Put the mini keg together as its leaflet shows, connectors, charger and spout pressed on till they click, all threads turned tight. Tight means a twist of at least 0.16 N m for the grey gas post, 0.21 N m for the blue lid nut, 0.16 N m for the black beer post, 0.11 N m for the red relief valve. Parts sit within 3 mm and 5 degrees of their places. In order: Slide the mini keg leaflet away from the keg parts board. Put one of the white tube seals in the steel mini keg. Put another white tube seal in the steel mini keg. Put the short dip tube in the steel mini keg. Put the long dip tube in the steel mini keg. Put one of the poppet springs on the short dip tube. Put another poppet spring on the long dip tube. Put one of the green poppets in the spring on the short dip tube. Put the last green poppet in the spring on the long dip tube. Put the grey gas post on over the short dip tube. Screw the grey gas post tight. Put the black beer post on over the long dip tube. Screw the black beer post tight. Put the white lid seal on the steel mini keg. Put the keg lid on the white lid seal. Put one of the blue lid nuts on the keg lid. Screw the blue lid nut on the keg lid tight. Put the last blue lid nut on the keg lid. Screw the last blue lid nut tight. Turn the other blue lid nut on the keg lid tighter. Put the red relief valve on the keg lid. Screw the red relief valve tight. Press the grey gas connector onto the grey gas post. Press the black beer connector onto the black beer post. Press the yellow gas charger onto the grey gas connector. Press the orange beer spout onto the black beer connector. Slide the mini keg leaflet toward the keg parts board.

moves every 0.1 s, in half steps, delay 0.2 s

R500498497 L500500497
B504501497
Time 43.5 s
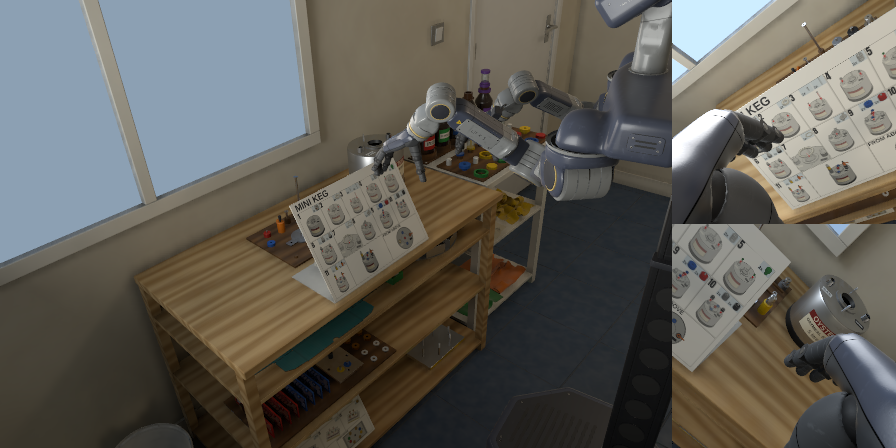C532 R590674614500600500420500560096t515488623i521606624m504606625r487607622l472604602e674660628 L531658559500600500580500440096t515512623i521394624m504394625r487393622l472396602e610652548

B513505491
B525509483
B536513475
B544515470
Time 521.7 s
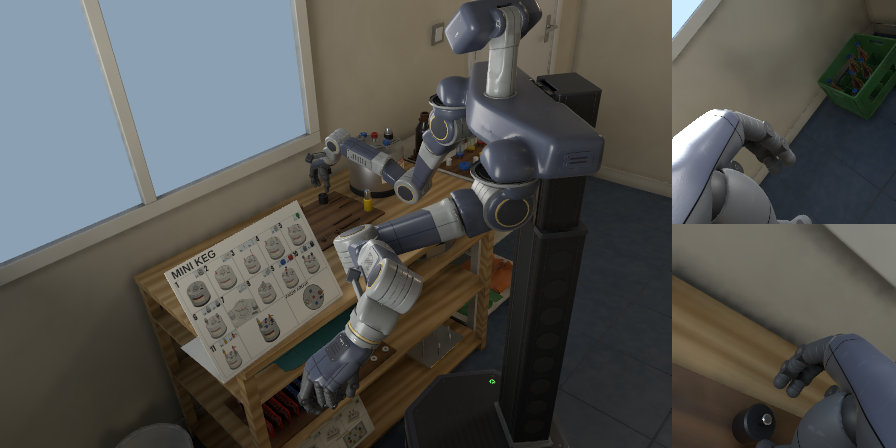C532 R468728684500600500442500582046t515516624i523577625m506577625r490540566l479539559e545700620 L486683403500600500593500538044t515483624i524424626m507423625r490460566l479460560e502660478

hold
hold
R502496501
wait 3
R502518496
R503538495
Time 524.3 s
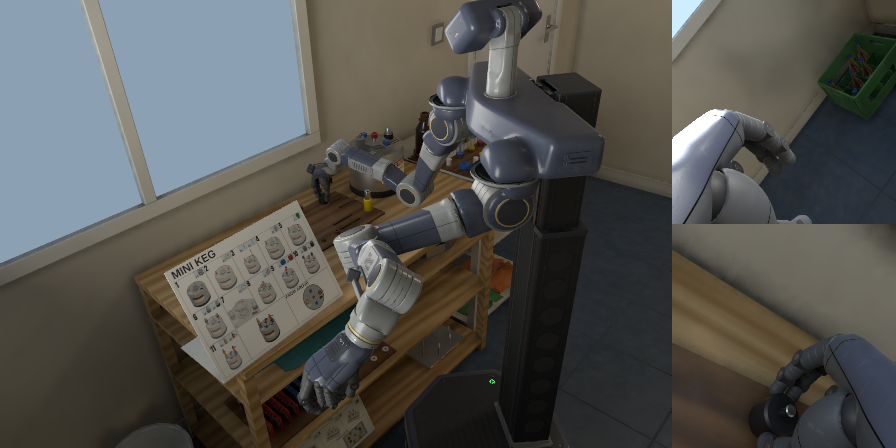C532 R468738684500600500442500582032t515522625i524567626m506569626r490540566l479539559e546701617 L486683403500600500593500538044t515483624i524424626m507423625r490460566l479460560e502660478

Rt503525493i498489497m500489496l501501497
Rm500489496r500500497l501501498
Rt502523493i499488497r500500497l500500498
Rl500500498
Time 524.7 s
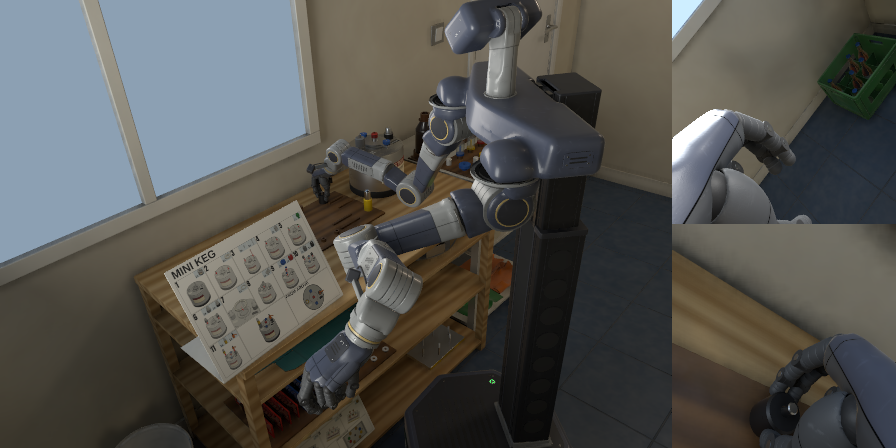C532 R468738684500600500442500582028t515525624i523568625m506569625r490540563l479540556e546701617 L486683403500600500593500538044t515483624i524424626m507423625r490460566l479460560e502660478

Rr500500497l500500498
hold
Rr500501497l500501498
hold
hold
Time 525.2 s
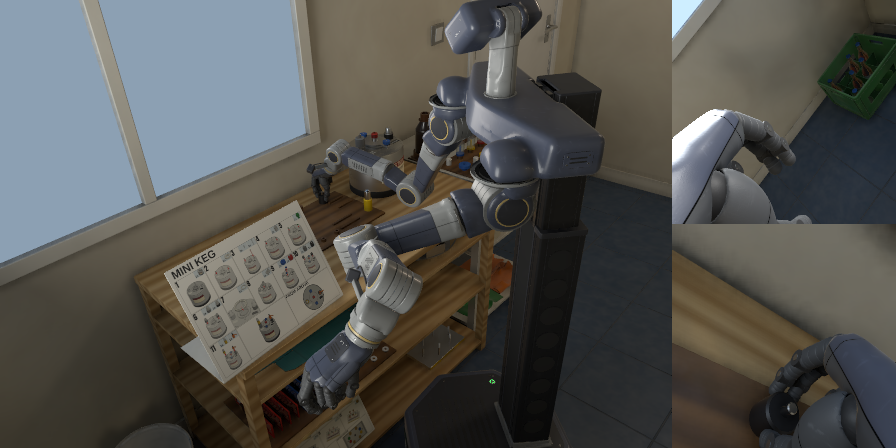C532 R468738684500600500442500582028t515525624i524567625m506569625r490541558l479540552e546701617 L486683403500600500593500538044t515483624i524424626m507423625r490460566l479460560e502660478

R503476499i498488496r499501499l500501499
R503452499
R500424500
R501404498r500501499
R503394499t503525492i498487496m500488495e481474533
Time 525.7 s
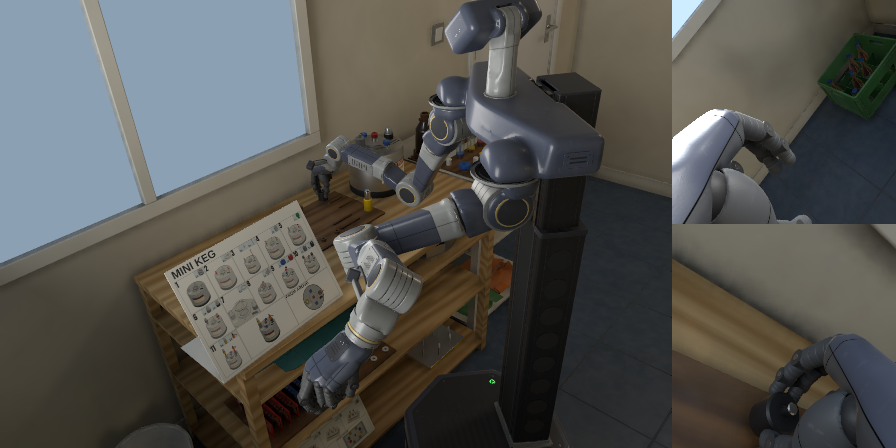C532 R468731684500600500442500582028t515525624i524567625m506568625r490542557l478542551e545700619 L486683403500600500593500538044t515483624i524424626m507423625r490460566l479460560e502660478

R503392499r500501499
R507392503t503528491i497486496m500486495
R515392507t503531488i497484495m499485494
R526398516500504500500t503533488
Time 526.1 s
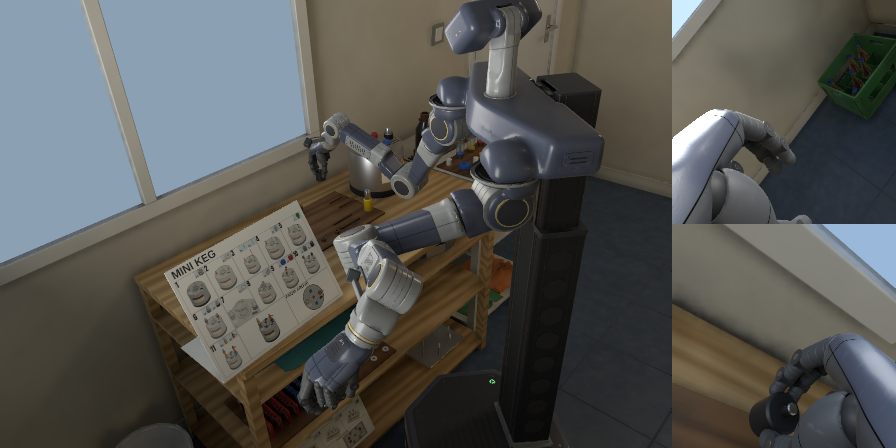C532 R468708684500600500442499582028t516525624i524567625m506568625r490543556l478542551e540694626 L486683403500600500593500538044t515483624i524424626m507423625r490460566l479460560e502660478

R539404525500506500500i498483495
R557416535498506499500t502525492i498487496m500488496l500500499
R569432542498508499500t502523493i498488496m501489496
R579450549500510500500e523476537
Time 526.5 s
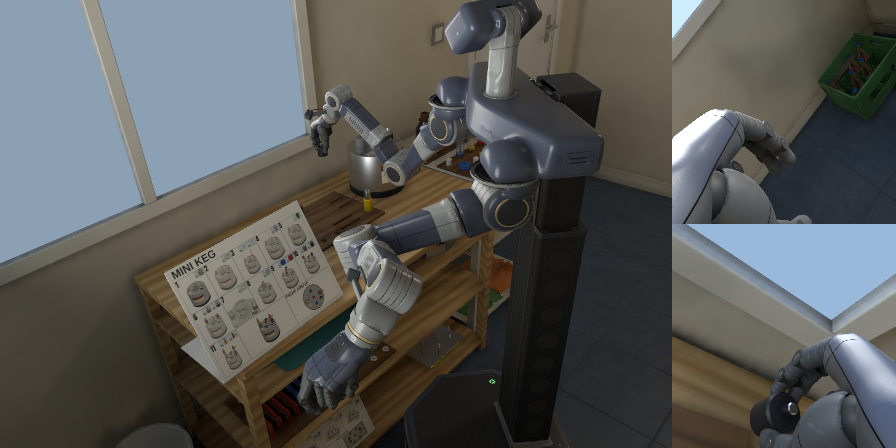C532 R474687688500600500445499583027t516526624i524567625m505568625r490543556l478542551e537686634 L486683403500600500593500538044t515483624i524424626m507423625r490460566l479460560e502660478

R585464554500510500500
R589474556500512500500
R589480556500512500500
R591486557501510498500
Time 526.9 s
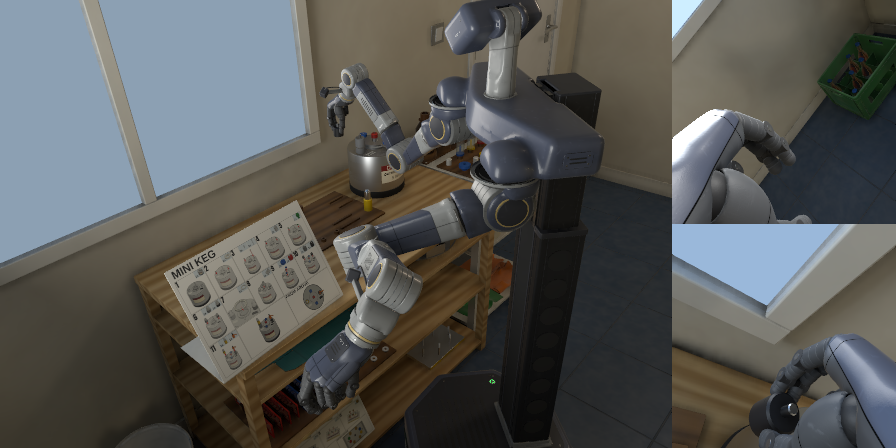C532 R492677700500600500451500587028t516525624i523567625m506568625r490543556l478542550e543682641 L486682403500600500593500538044t515483624i524424626m507423625r490460566l479460560e502660478

R591486557501510498500
R591484557500512500500
R591486555500512500500
R590492554502512501500
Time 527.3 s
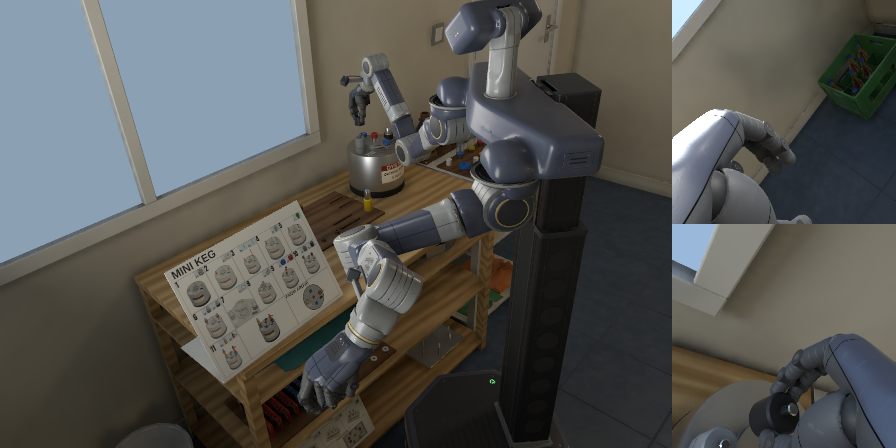C532 R511674713500600500458500591028t516525624i523567625m506568625r490543556l478542550e550678646 L486682403500600500593500538044t515483624i524424626m507423625r490460566l479460560e502660478

R586502553502510501500t502525492i499487497l500500501
R563526540500508500500
R540550523t502528490i498485496m499487495
R518548508501502498500t503531489i497484495m499485495l501500500e516526485
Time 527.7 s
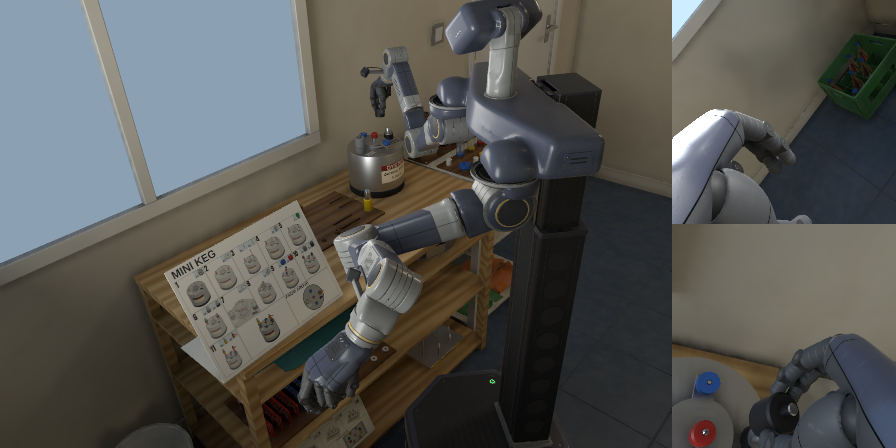C532 R529674725500600500466500594028t515525624i524567625m507568625r490543556l478542551e557676649 L486682403500600500593500537044t515483624i524424626m507423625r490460566l479460560e502660478

R504528500e510518487
R501514498
R503508497502500501500t502524493i499487497m500489496
Rt502523493i499488497
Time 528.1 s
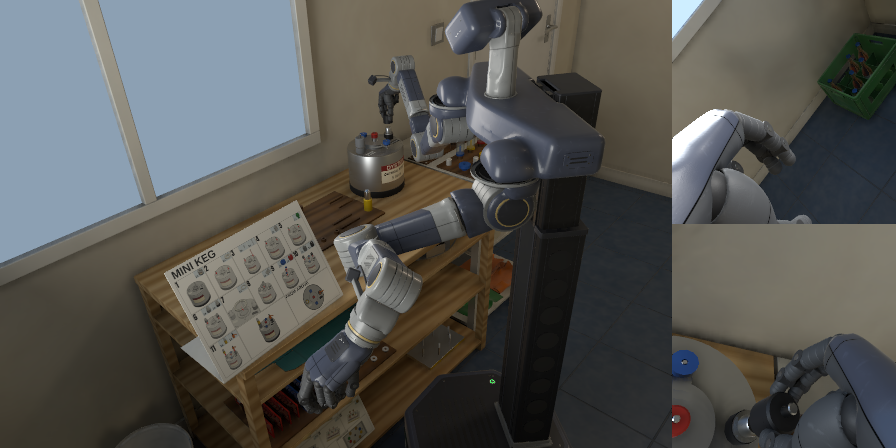C532 R532683727500600500467501594027t515526624i523567625m506568625r490543556l478542551e559680646 L486682403500600500593500538044t515483624i524424626m507423625r490460566l479460560e502660478

R501498498
R501498498i498488496
hold
hold
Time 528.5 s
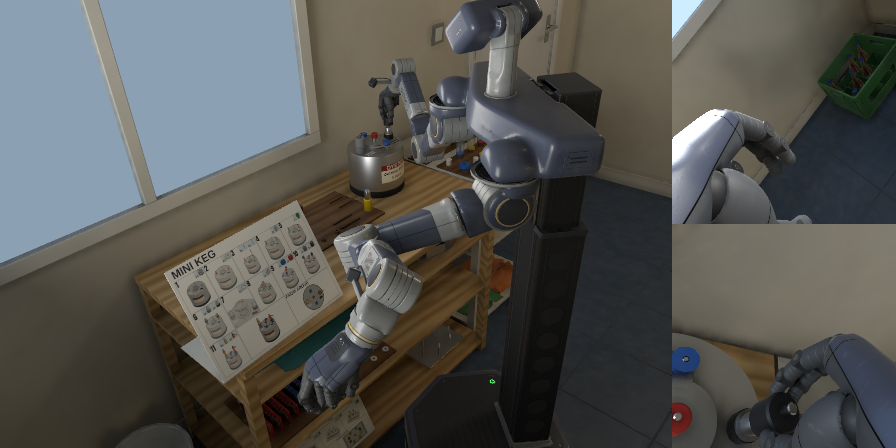C532 R532684727500600500467500594028t515525624i524567626m506568625r490543556l478542551e559681646 L486682403500600500593500538044t515483624i524424626m507423625r490460566l479460560e502660478

hold
hold
R502498496
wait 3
R502504496503500499500
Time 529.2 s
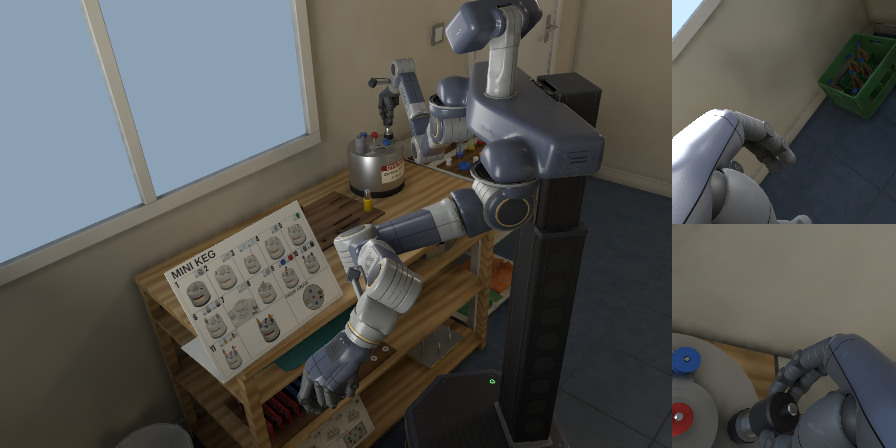C532 R532684727500600500467500594028t515525624i524567625m506568625r490543556l478542551e559681646 L486682403500600500593500538044t515483624i524424626m507423625r490460566l479460560e502660478

R503512495505500498500
R503514495
R501512498
R503514499
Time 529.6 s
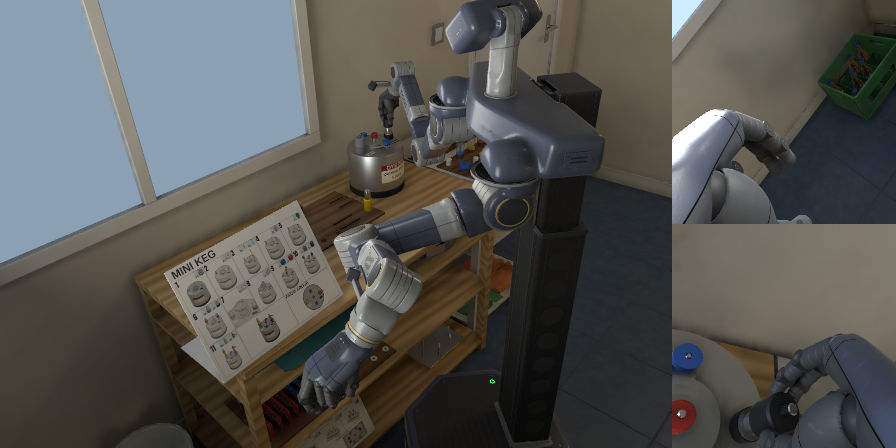C532 R532686727501600503467498594028t515525624i524567625m506568625r490543556l478542551e559683644 L486682403500600500593500538044t515483624i524424626m507423625r490460566l479460560e502660478

R503518499
R503518497
R502520496t502526491i498486496m500487495
R502522496t502529489i497484495m500486494
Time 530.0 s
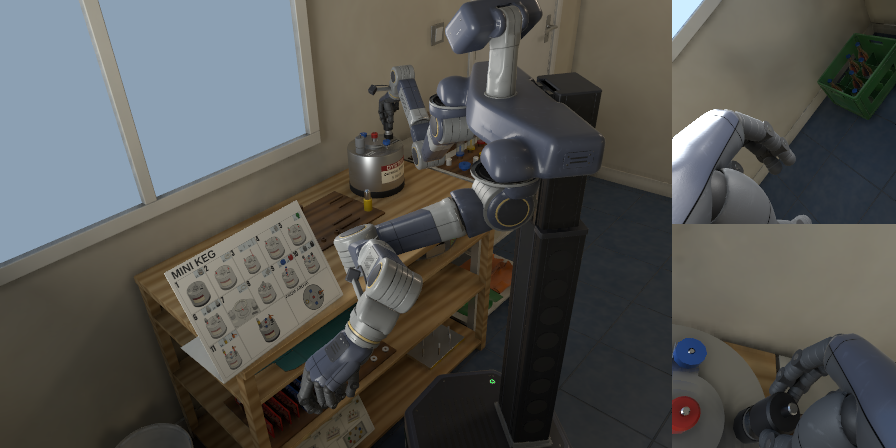C532 R532689727501600503467497594028t515526624i524567625m506568625r490543556l478542551e559685643 L486683403500600500593500538044t515483624i524424626m507423625r490460566l479460560e502660478

R503520497t503532488i497483495m500484494
R503522497
R503526499i498482494
R503528499
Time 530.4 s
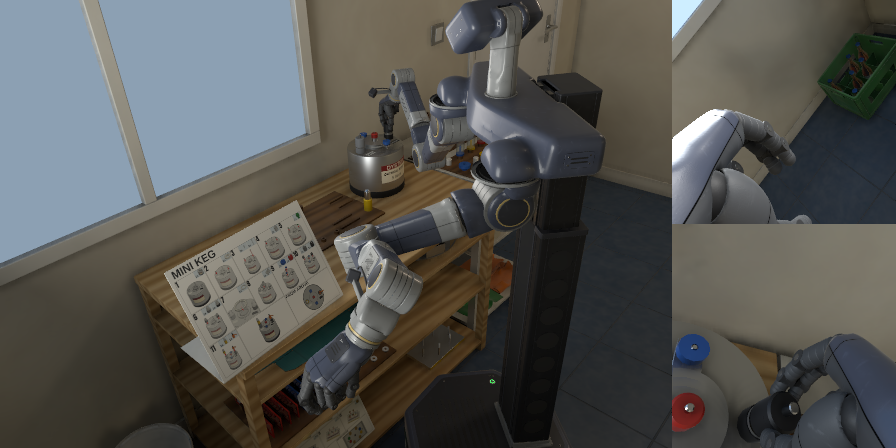C532 R532691727501600504467496594027t515526624i523567625m506569625r490543556l478542551e559686642 L486683403500600500593500538044t515483624i524424626m507423625r490460566l479460560e502660478

R503532499
hold
Rt504532488i498484495
R501514498
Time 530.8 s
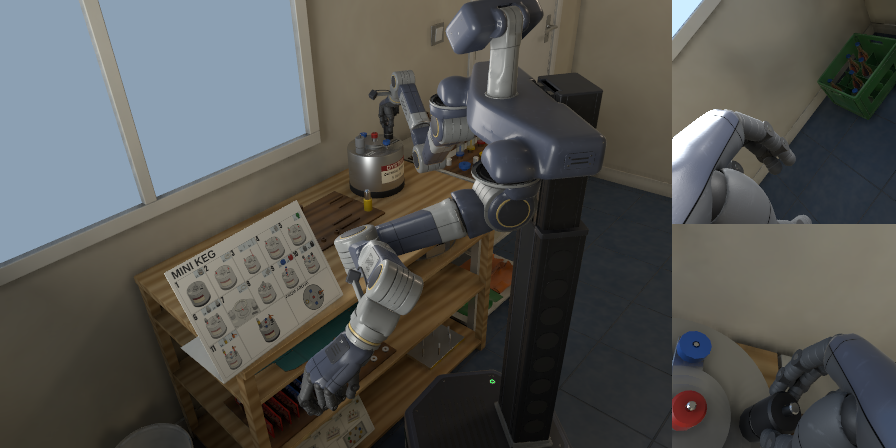C532 R532692727501600504467496594027t515526624i524567625m506568625r490543556l478542551e560687641 L486683403500600500593500538044t515483624i524424626m507423625r490460566l479460560e502660478

R501504498
R501494498498500499500
R502488496
R502486496
hold
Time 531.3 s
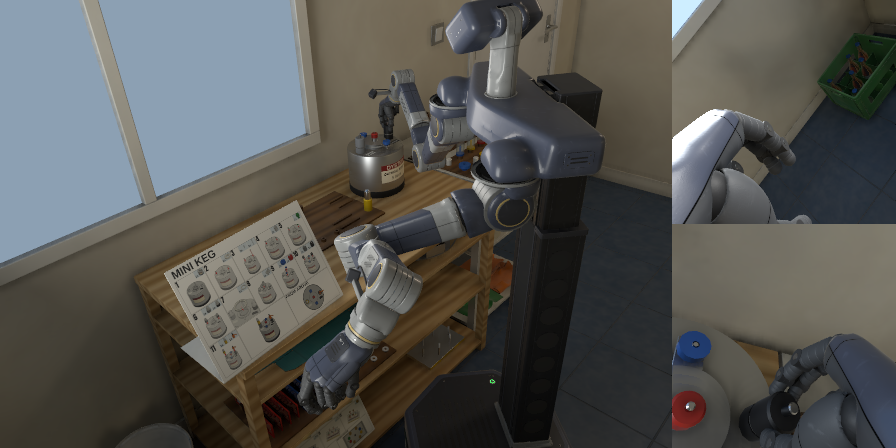C532 R532692727501600503467498595027t515526624i525567625m506569625r490543556l478542551e559686642 L486682403500600500593500537044t515483624i524424626m507423625r490460566l479460560e502660478

hold
R503496495
R502496496500500500500
hold
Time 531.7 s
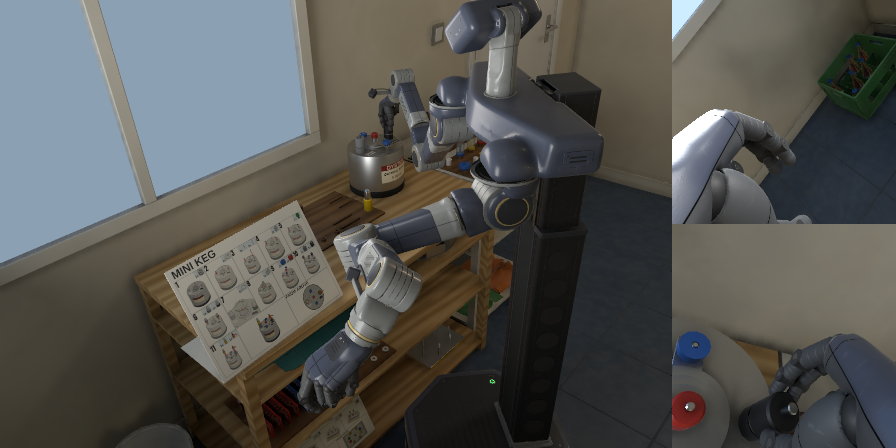C532 R532692727501600503467497595027t515526624i525567625m507569625r490543556l478542551e559686642 L486682403500600500593500537044t515483624i524424626m507423625r490460566l479460560e502660478

hold
R502498496
hold
hold
hold
R502498496500500500500
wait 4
Rt502518495i498491498m499491497
Rt500502500i500499500m500499500
Rt500499500i500501500m500501500
Rt500498500i500502500m501502500
Rt500497500i500503500m500503500
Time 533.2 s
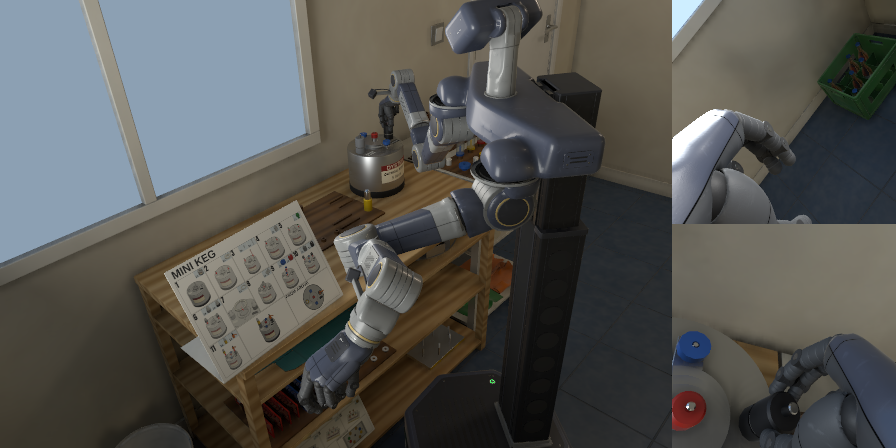C532 R532692727501600503468498595030t515525624i525568626m506570626r490543556l478542551e559686642 L486682403500600500593500538044t515483624i524424626m507423625r490460566l479460560e502660478

R503498499t500492500i500507500m500506500r500499502l500499501
Ri499507500m500508500r500498504l500499504
Rt500496500i499504500m500504500r500499503l500499503
Rm500500499r500499506l501499505
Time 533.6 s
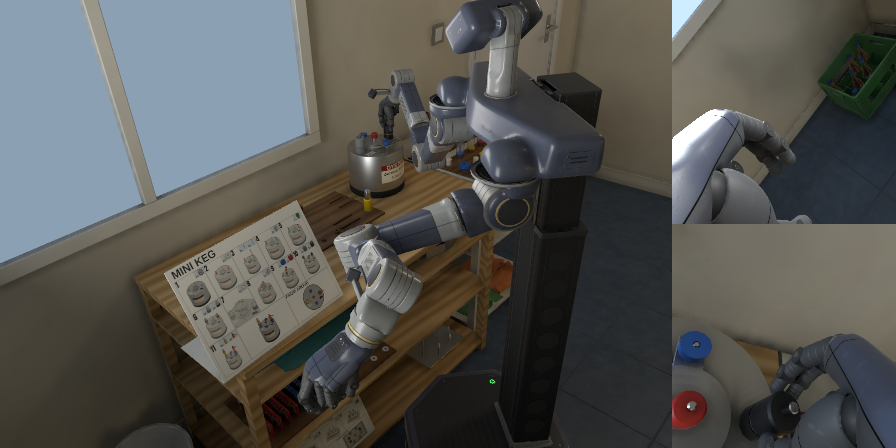C532 R532692727501600503467498595040t515519624i525574626m506575626r490542557l478541551e559686642 L486683403500600500593500538044t515483624i524424626m507423625r490460566l479460560e502660478

Rm500498500
Rr500499505l500500503
Rr500500502l500500502
R502486496r500500502
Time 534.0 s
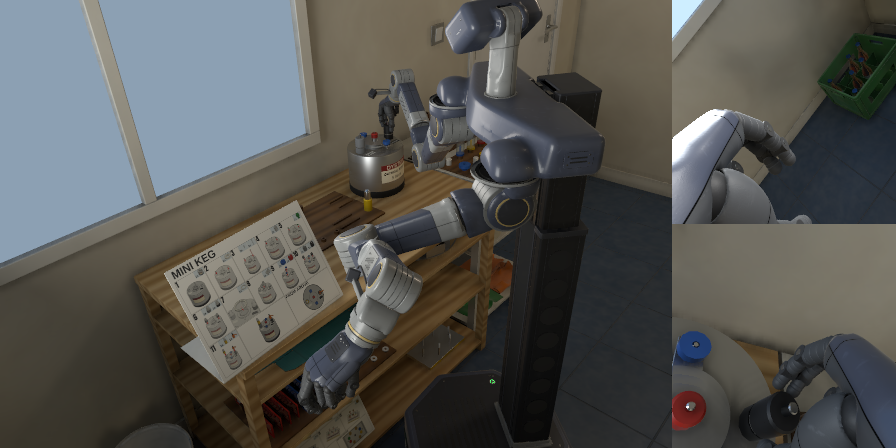C532 R532692727501600503467498595045t515517624i524576626m506577626r490540564l478540557e559686642 L486682403500600500593500538044t515483624i524424626m507423625r490460566l479460560e502660478

R502462496
R500444491l501500501
R493438477499498502500
R483452455499494502500l500499501
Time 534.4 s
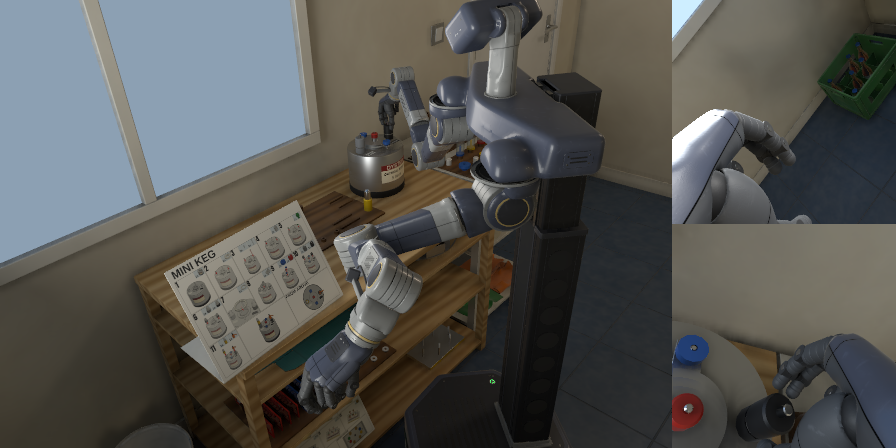C532 R532685726501600503468498595045t515517624i524576626m506577626r490540566l478540559e559683644 L486682403500600500593500538044t515483624i524424626m507423625r490460566l479460560e502660478

R472482426500492500500
R465506405498490499500
R463514399497490501500
R463514399497490501500l501500500
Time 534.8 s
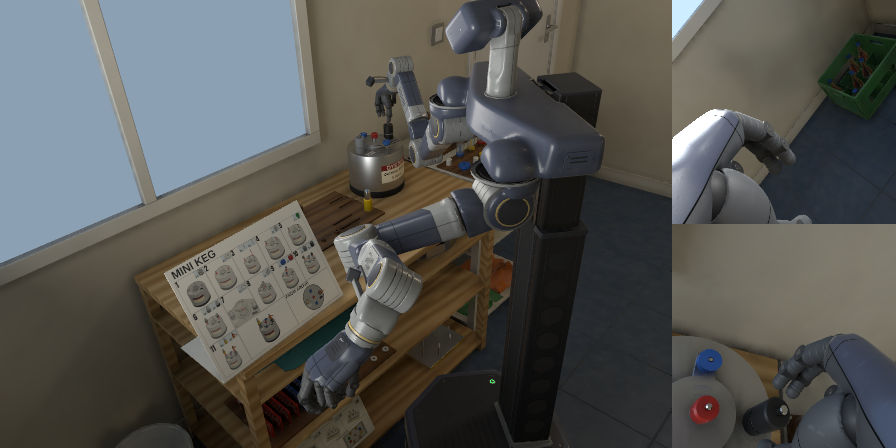C532 R528680715501600503463497593045t515517624i524576626m506577626r490540566l478539560e556687640 L486682403500600500593500538044t515483624i524424626m507423625r490460566l479460560e502660478

R464514400497490501500e495536458
R464518402496490500500e498534457
R463528404496490500500e496536452
R466540407497490501500
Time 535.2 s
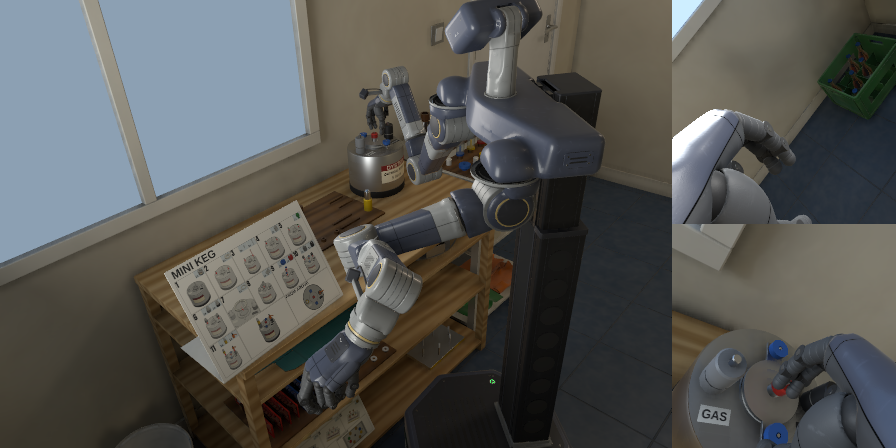C532 R519683693500600502457498590045t515517624i524576626m506576626r490540566l479539560e555695631 L486682403500600500593500538044t515483624i524424626m507423625r490460566l479460560e502660478

R469554415498490499500
R473568428498492499500
R479584444497494501500
R485592460497496501500
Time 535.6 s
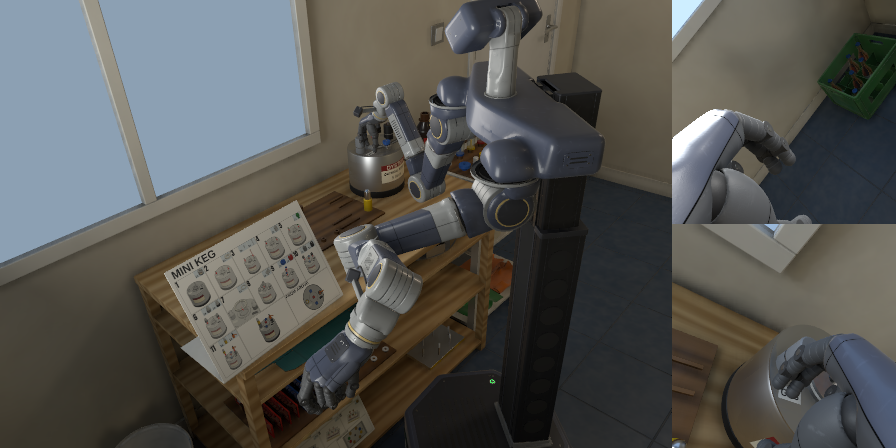C532 R512693674500600501450499587045t515517624i524576626m506576626r490540566l479539560e557705616 L486683403500600500593500538044t515483624i524424626m507423625r490460566l479460560e502660478

R494590475
R499578488
R500554496
R501532498
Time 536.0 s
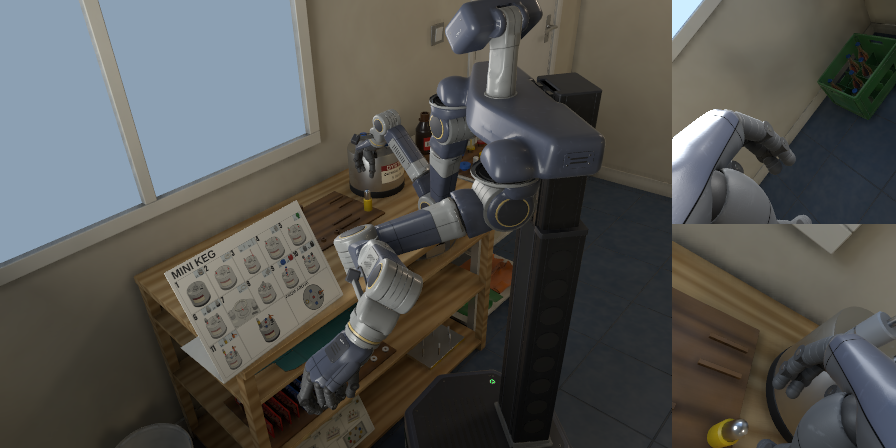C532 R509712666500600500448500586045t515517624i524576626m506576626r490540566l479539560e563711599 L486683403500600500593500538044t515483624i524424626m507423625r490460566l479460560e502660478

R502518501
R504510502
hold
hold
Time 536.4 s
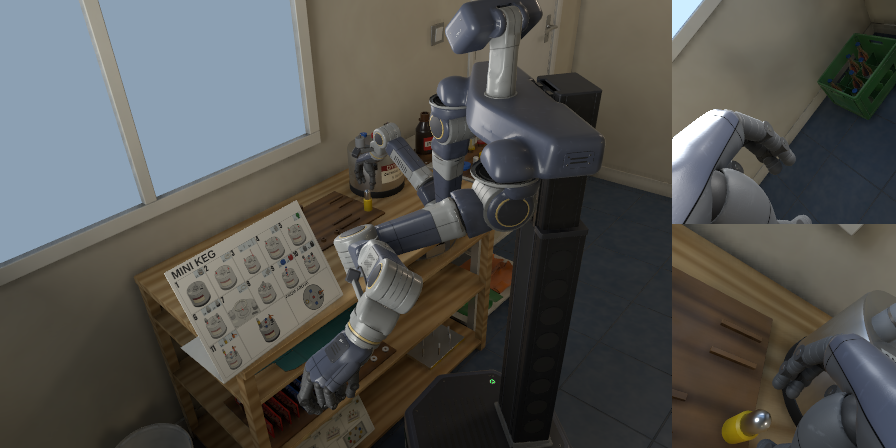C532 R509719666500600500448500585045t515517624i524576626m506576626r490540566l479539560e565711595 L486683403500600500593500538044t515483624i524424626m507423625r490460566l479460560e502660478

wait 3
R501498503
hold
R502500501
hold
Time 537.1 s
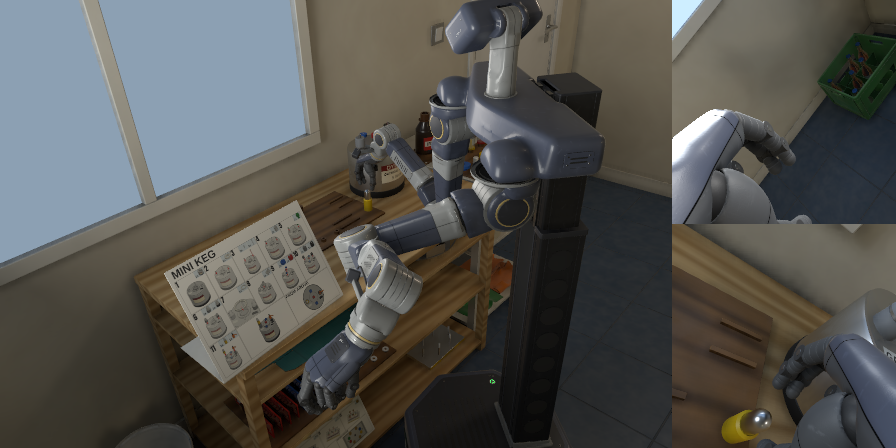C532 R509719666500600500448500586045t515517624i524576626m506576626r490540566l479539560e564711596 L486683403500600500593500538044t515483624i524424626m507423625r490460566l479460560e502660478

hold
R499518497500498500500t500502500i500498500m500498500
R500538496t501506499i500497499m500497499
R500550496t500502500i500498500m500498500
R501554498
